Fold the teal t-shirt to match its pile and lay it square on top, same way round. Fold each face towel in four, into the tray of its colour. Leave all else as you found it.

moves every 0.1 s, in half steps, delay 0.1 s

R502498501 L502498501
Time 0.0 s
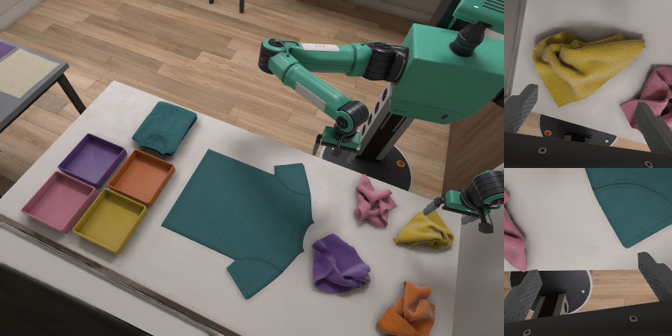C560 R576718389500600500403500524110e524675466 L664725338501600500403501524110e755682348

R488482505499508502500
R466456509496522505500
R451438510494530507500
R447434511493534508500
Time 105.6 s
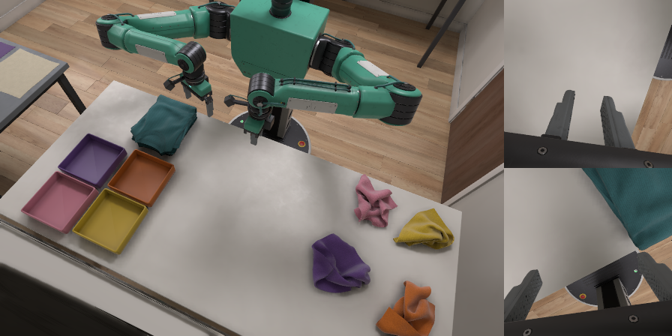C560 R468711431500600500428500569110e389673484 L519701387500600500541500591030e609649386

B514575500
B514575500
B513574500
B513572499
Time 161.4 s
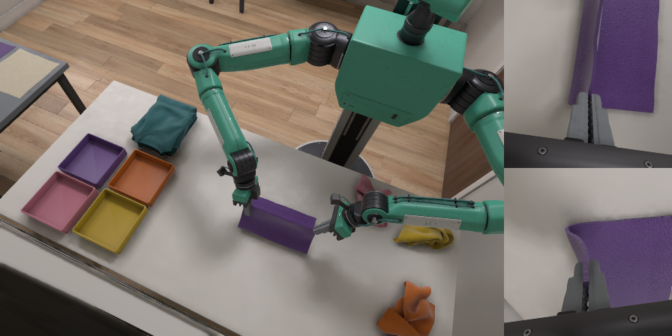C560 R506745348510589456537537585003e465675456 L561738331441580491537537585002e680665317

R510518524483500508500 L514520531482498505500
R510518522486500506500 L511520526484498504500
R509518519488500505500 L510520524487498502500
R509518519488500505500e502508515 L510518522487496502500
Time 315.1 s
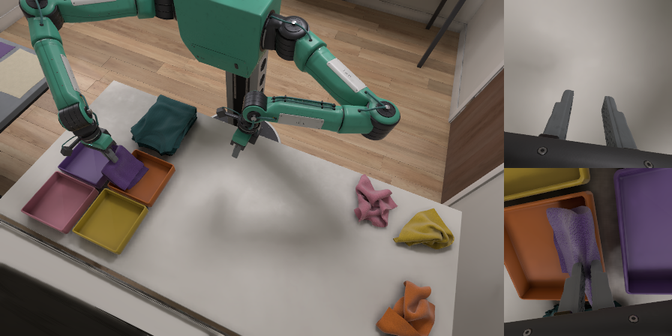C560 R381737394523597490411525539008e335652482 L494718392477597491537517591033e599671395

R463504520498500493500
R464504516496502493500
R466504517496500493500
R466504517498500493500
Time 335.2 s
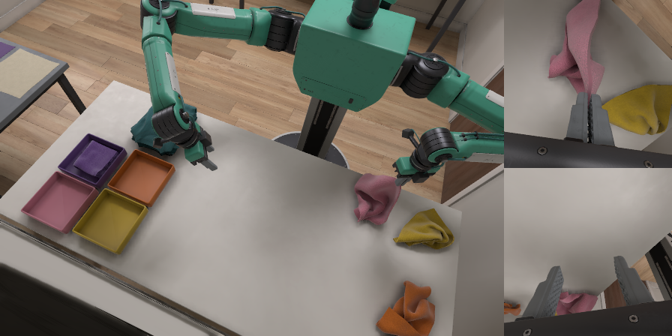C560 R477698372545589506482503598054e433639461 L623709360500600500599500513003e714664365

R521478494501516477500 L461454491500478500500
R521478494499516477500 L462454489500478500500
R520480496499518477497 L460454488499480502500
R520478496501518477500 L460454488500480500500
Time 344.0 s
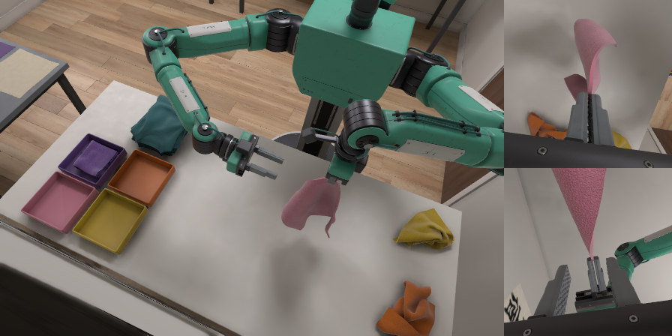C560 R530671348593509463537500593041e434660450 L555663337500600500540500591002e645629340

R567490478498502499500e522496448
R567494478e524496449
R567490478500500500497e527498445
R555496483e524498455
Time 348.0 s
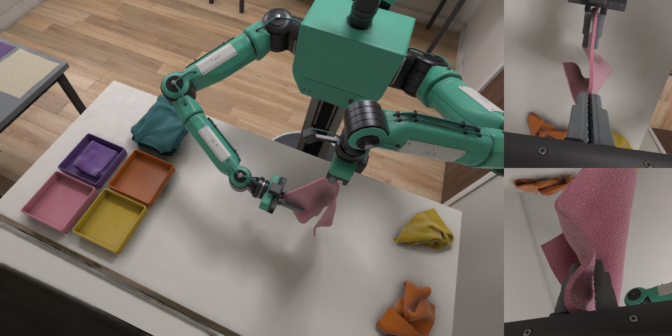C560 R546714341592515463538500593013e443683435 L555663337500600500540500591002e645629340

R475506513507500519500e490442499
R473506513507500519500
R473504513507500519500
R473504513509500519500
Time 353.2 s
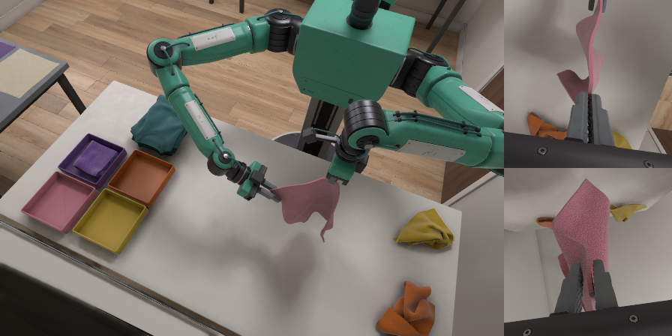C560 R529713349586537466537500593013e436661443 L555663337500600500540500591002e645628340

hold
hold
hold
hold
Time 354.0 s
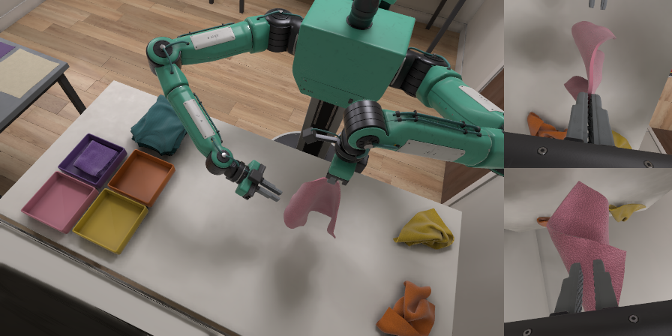C560 R529713349586537466537500593013e436661444 L555663337500600500540500591002e645628340

hold
hold
hold
hold
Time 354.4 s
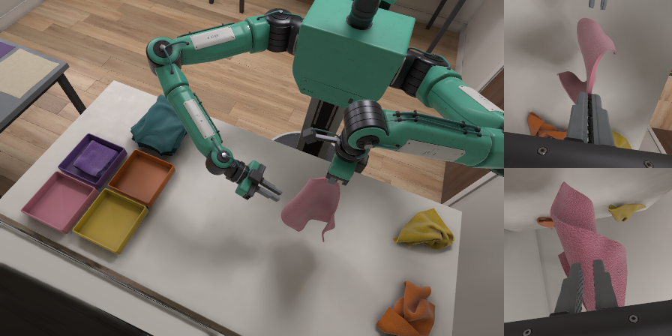C560 R529713349586537466537500593013e436661443 L555663337500600500540500591002e645628340

hold
hold
hold
hold
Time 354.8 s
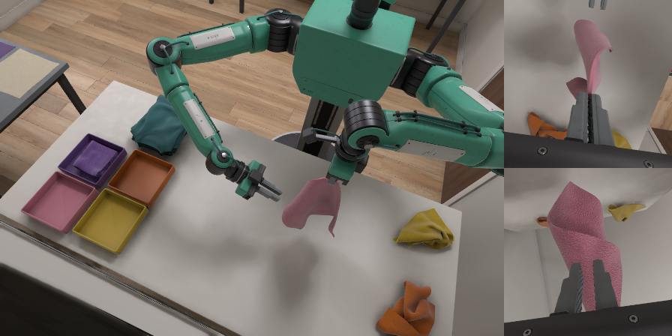C560 R529713349586537466537500593013e436661443 L555663337500600500540500591002e645628340

hold
hold
hold
hold
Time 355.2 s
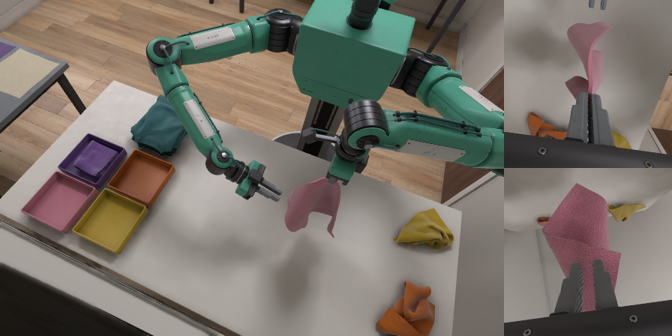C560 R529713349586537466537500593013e436661443 L555663337500600500540500591002e645628340

hold
hold
hold
hold
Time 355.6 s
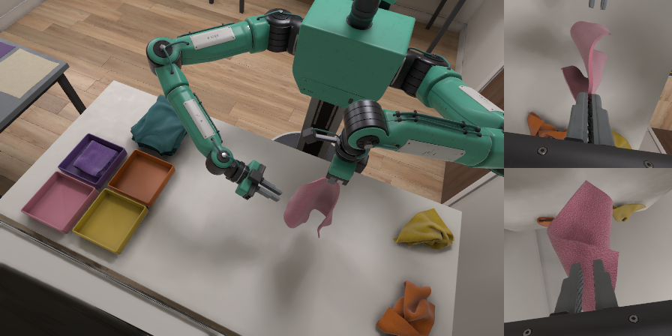C560 R529713349586537466537500593013e436661443 L555663337500600500540500591002e645628340

hold
hold
hold
hold
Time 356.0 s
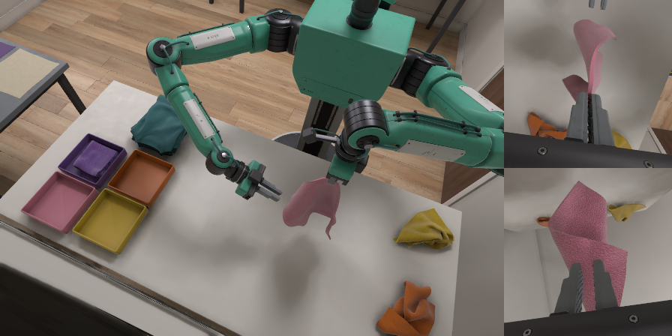C560 R529713349586537466537500593013e436661443 L555663337500600500540500591002e645628340

hold
hold
hold
hold
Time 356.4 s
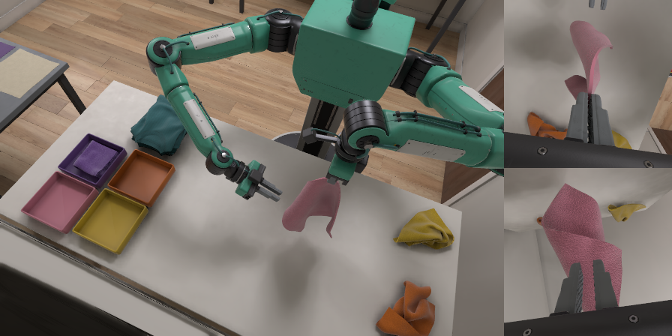C560 R529713349586537466537500593013e436661443 L555663337500600500540500591002e645628340

hold
hold
hold
hold
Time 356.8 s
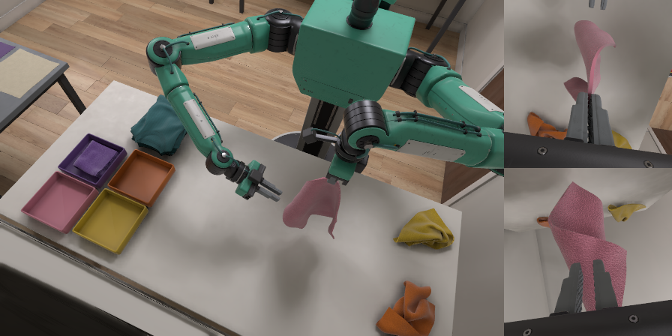C560 R529713349586537466537500593013e436661443 L555663337500600500540500591002e645628340

hold
hold
hold
hold
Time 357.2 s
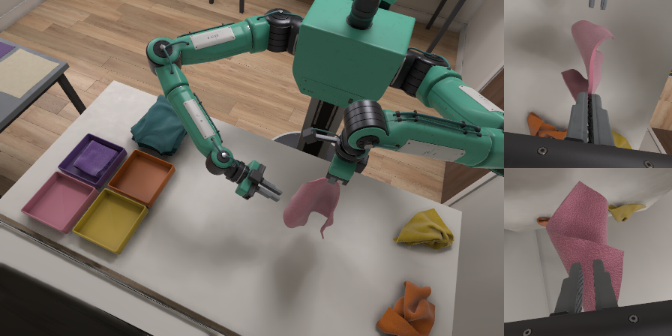C560 R529713349586537466537500593013e436661443 L555663337500600500540500591002e645628340

hold
hold
hold
hold
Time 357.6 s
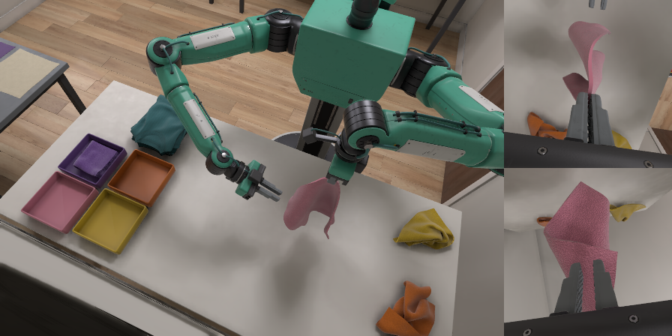C560 R529713349586537466537500593013e436661443 L555663337500600500540500591002e645628340

hold
hold
hold
hold
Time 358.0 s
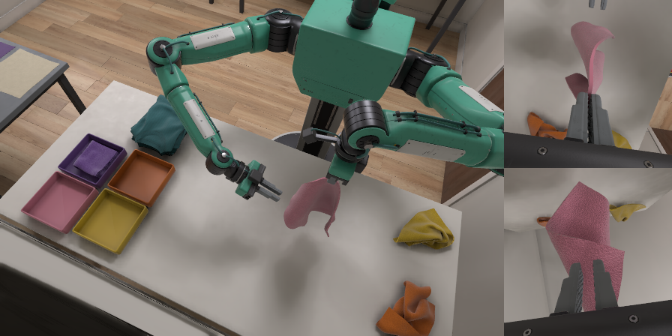C560 R529713349586537466537500593013e436661443 L555663337500600500540500591002e645628340

hold
hold
hold
hold
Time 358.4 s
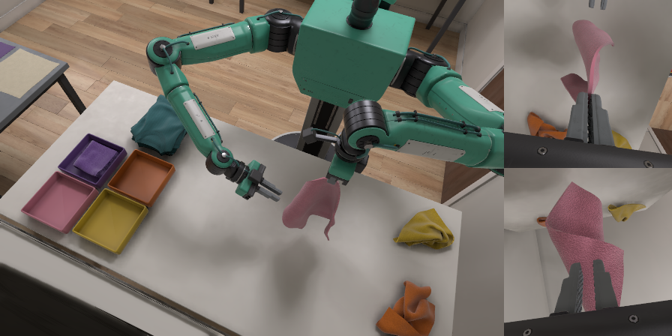C560 R529713349586537466537500593013e436661443 L555663337500600500540500591002e645628340

hold
hold
hold
hold
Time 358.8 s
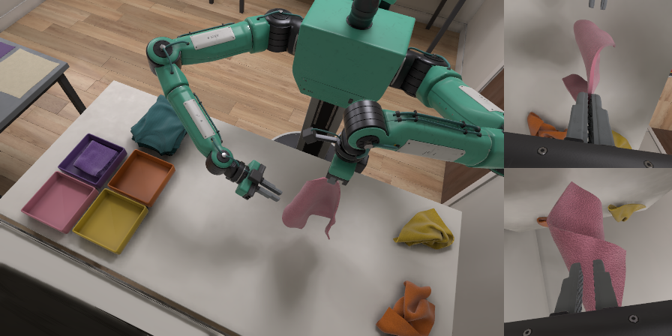C560 R529713349586537466537500593013e436661443 L555663337500600500540500591002e645628340

hold
hold
hold
hold
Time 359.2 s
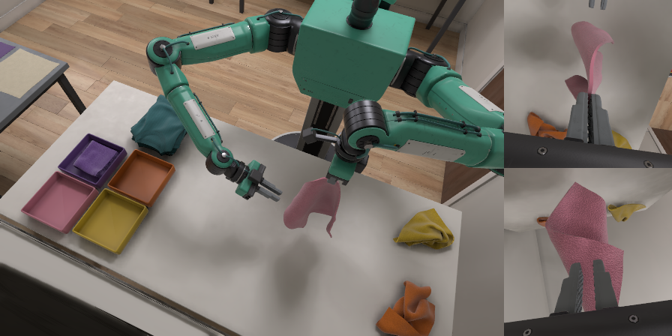C560 R529713349586537466537500593013e436661443 L555663337500600500540500591002e645628340

hold
hold
hold
hold
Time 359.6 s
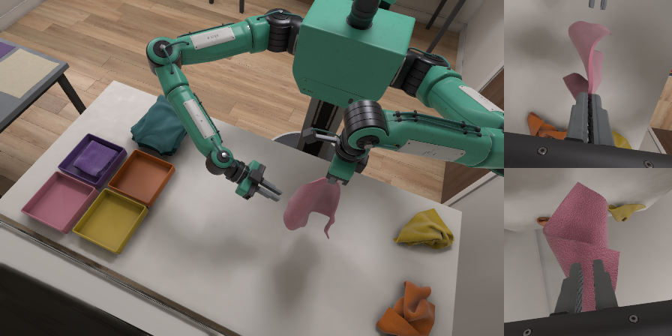C560 R529713349586537466537500593013e436661443 L555663337500600500540500591002e645628340

hold
hold
hold
hold
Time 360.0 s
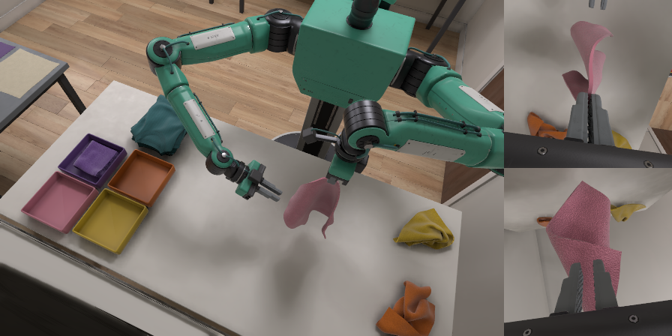C560 R529713349586537466537500593013e436661443 L555663337500600500540500591002e645628340

hold
hold
hold
hold
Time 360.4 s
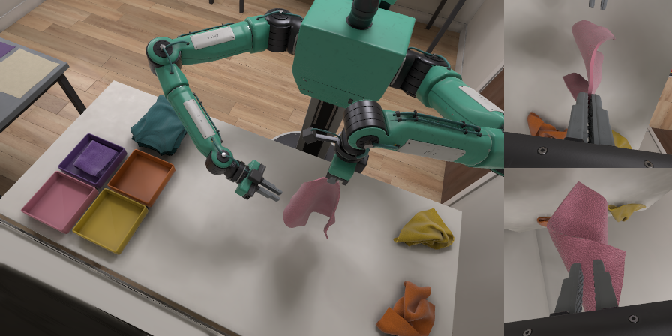C560 R529713349586537466537500593013e436661443 L555663337500600500540500591002e645628340

hold
hold
hold
hold
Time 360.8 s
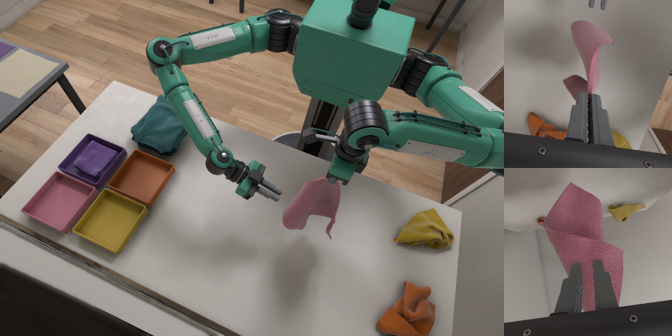C560 R529713349586537466537500593013e436661443 L555663337500600500540500591002e645628340

hold
hold
hold
hold
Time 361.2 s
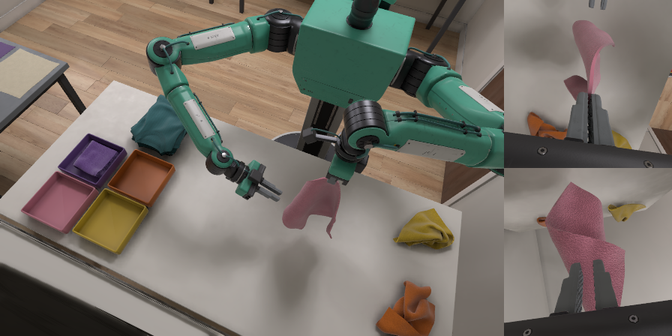C560 R529713349586537466537500593013e436661443 L555663337500600500540500591002e645628340

R504470501497500495507
R503440503495500488515e494498513
R503428503494500486500e494496515
R505428504494500486508e494498515
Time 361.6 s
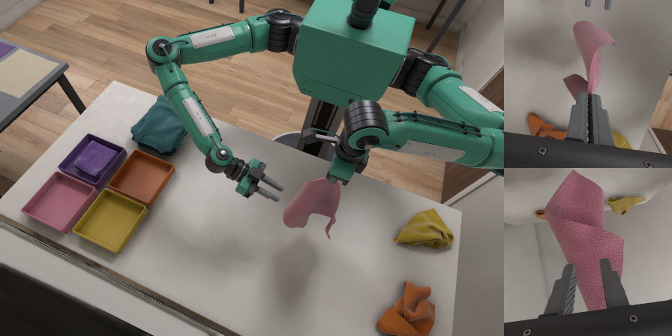C560 R529705349588532465537500593028e435661446 L555663337500600500540500591002e645628340

R503430503494500486500e494502515
R504430501494500486500
R510436501494500486500
R517440499495500488503
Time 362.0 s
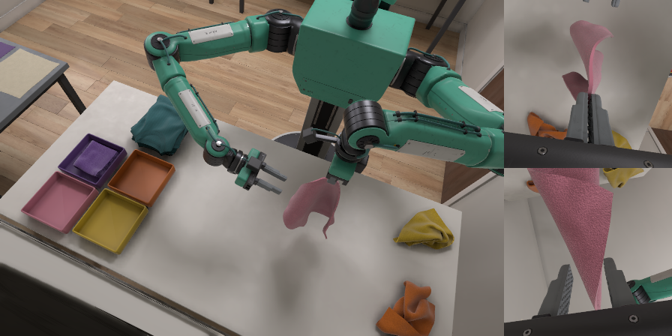C560 R530689349591520463537500593036e434661449 L554663337500600500540500591002e645629340

R518440495495500488500
R519440493495500488500
R518442495497500491500e506492487
R523444494497500491500e506488485
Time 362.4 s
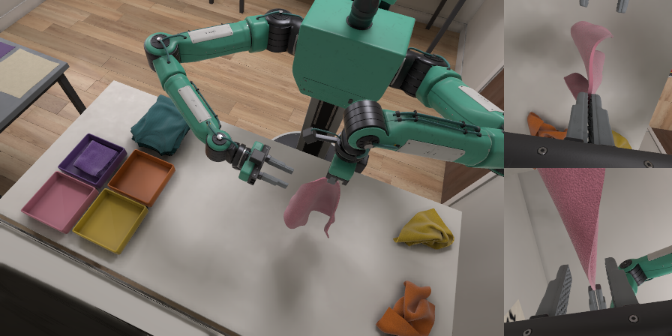C560 R533679348592513463537500593039e435660447 L555663337500600500540500591002e645629340

R533458489e512492472
R544474484
R549482481
R549484483
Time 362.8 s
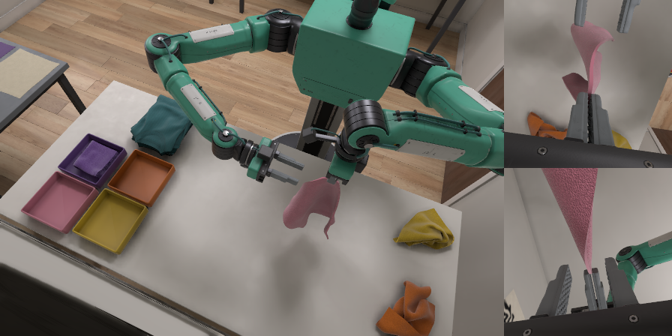C560 R540671345592509463537500593039e437658441 L554663337500600500540500591002e645629340

R542488485
R537494488
R535498487
R533498487498500499497
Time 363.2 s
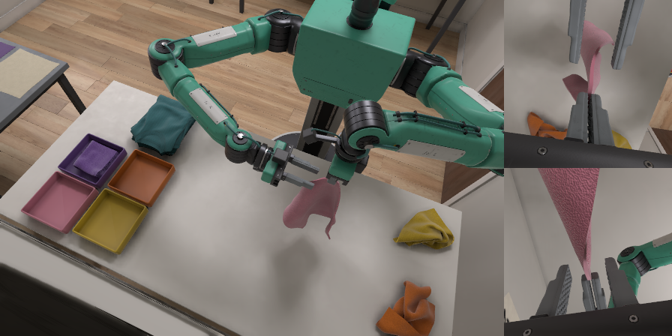C560 R549669341592509463537500593039e441657434 L555663337500600500540500591002e645629340

R533498487
R533500489500500500495
R521500492
R510502495500502500495
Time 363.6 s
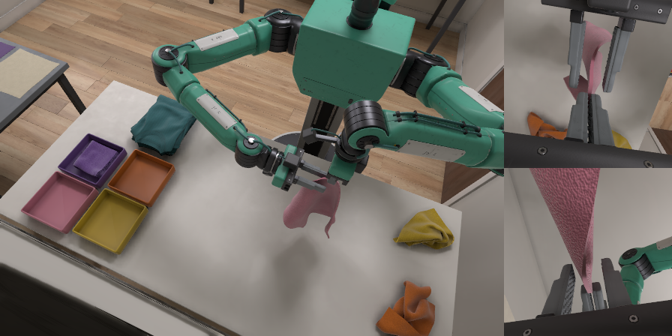C560 R555670338593509463537500593031e444658429 L555663337500600500540500591002e645629340

R501502496
R501502498500500500495
R502504501
R502510501500500500495
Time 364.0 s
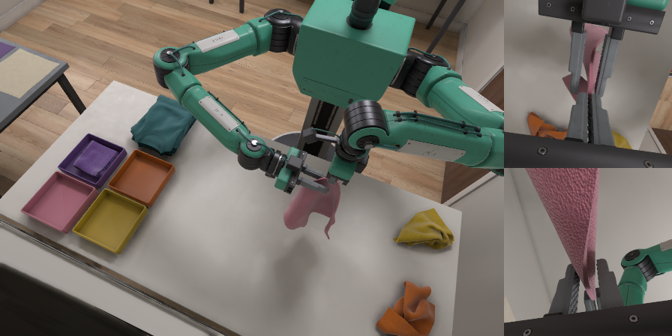C560 R556670337592509463537500593021e445659429 L555663337500600500540500591002e645629340

R501522502
R501532502500500500497e501518498
R501538502
R501536502
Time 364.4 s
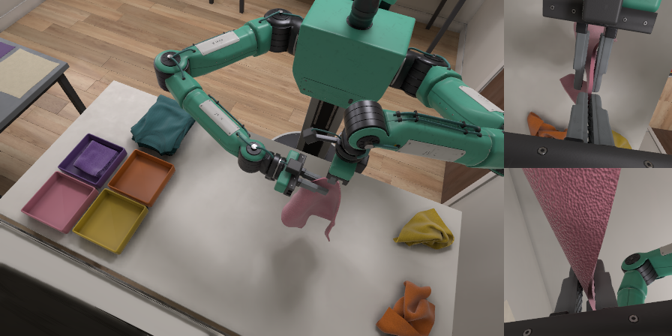C560 R556677337592509463537500593013e445662428 L555663337500600500540500591002e645629340

R501522502
hold
hold
hold
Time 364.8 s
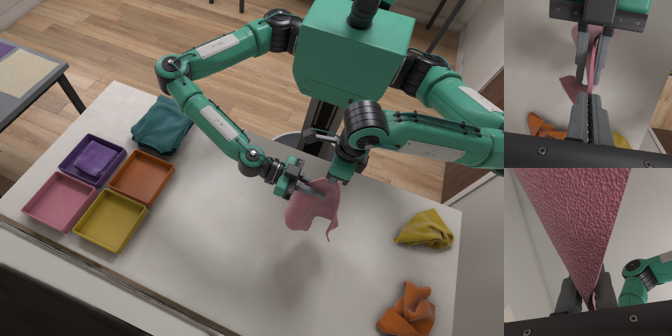C560 R556680337592509463537500593013e445665428 L555663337500600500540500591002e645629340

hold
hold
R499516502
R501532502
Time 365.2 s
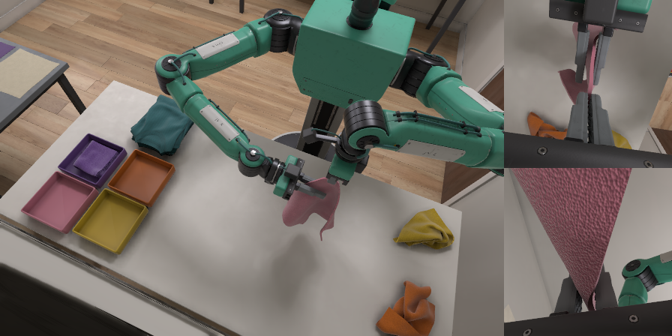C560 R556681337592509463537500593013e445665428 L555663337500600500540500591002e645629340

R501540502
R501540502
R501538502
R501538502
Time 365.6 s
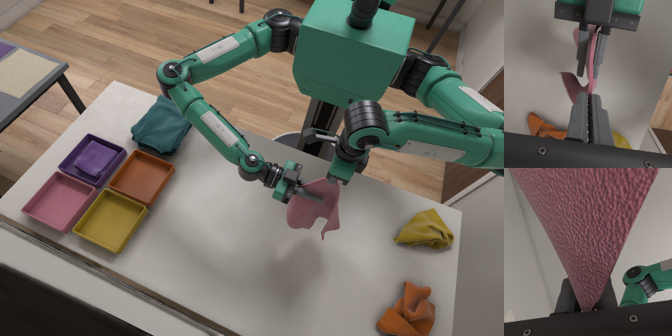C560 R556689337592509463537500593013e445672428 L555663337500600500540500591002e645629340

R497536503
R492532506
R489530507
R489530507
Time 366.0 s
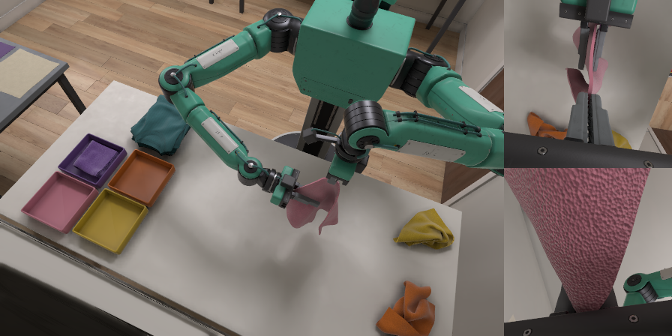C560 R554696338592509463538500593013e445678430 L555663337500600500540500591002e645629340

R489532507
R488530507e498514508
R488532507
R489530507
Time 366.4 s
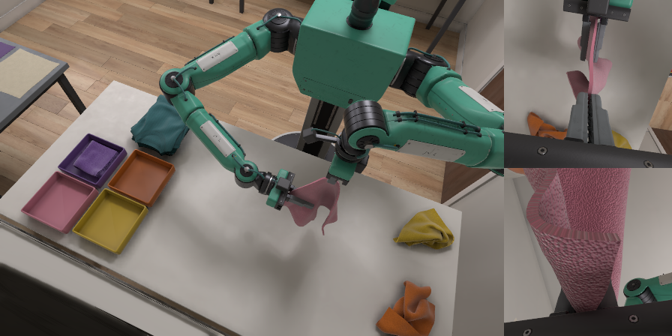C560 R552703339592509463538500593013e444681432 L555663337500600500540500591002e645629340

R491530508
R491530508
R489530507
R489530507499500502500
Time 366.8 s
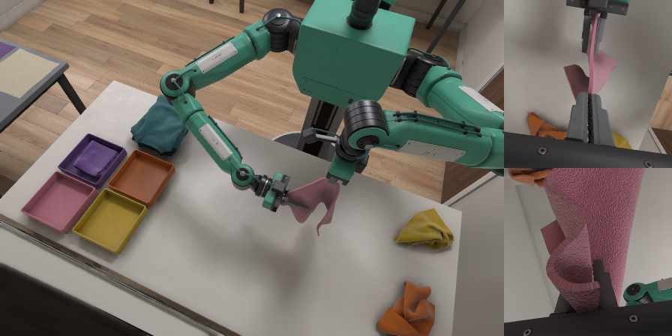C560 R549711340592509463538500593013e444686434 L555663337500600500540500591002e645629340

R487520509502500507500
R485510510505500510500
R483502508505500512500
R485502508505500512500
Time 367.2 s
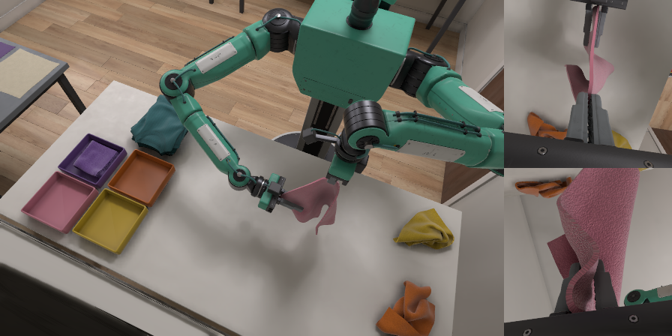C560 R546714342592515463538500593013e442682435 L555663337500600500540500591002e645629340

R485502510504500514500
R483504509504500514500
R483504509504500514500
R483504509505500512500
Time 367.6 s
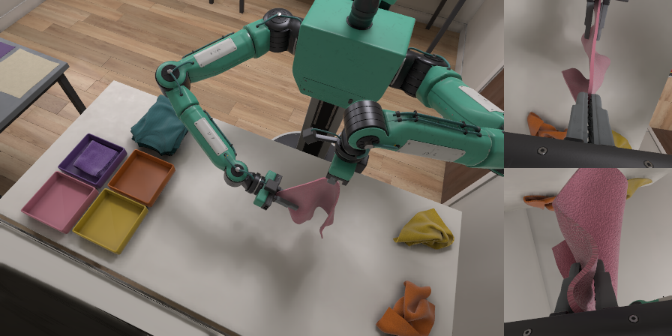C560 R543715343590524463538500593013e441674436 L555663337500600500540500591002e645629340

R483502509507500512500
R485502510506500514500
R485502510504500514500
R485502508503498511500
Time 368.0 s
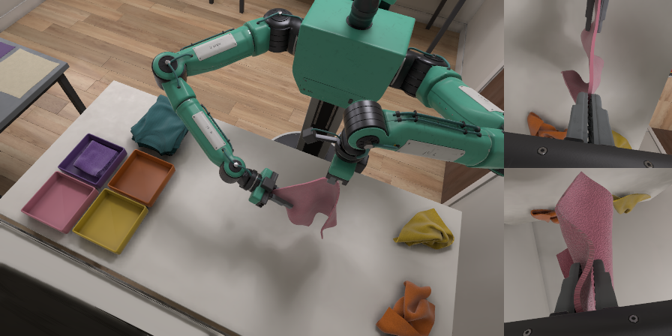C560 R539716345587533464538500593013e440666436 L555663337500600500540500591002e645629340

R490502505504498507500
hold
hold
hold
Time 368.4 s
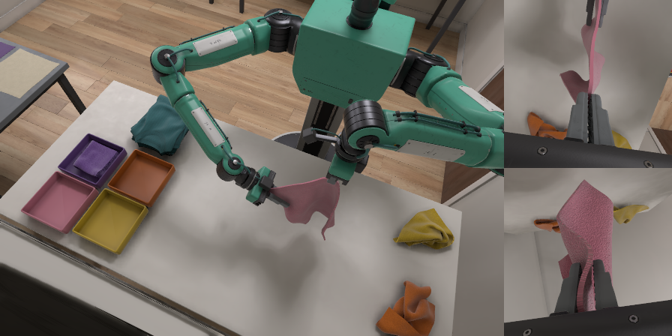C560 R537717345586538466537500593013e440663436 L555663337500600500540500591002e645629340

hold
hold
hold
hold
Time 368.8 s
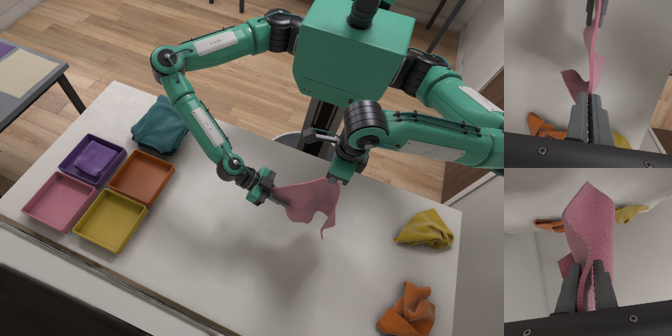C560 R537716345586538466537500593013e440663436 L555663337500600500540500591002e645629340

hold
hold
hold
hold
